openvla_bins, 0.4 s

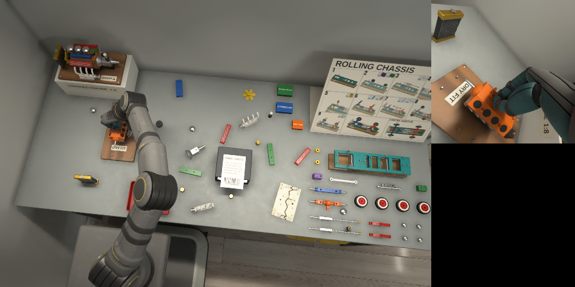R -348 -57 1139, 1 31 95, -100 -8 3, 0, tips 13 34 104, 17 41 105, 4 39 104. Base. Camera 1153, 0 -31 -95

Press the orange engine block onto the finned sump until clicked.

128 123 115 128 128 128 0 128 128 128 128 128 128 128 128 128 128 128 128
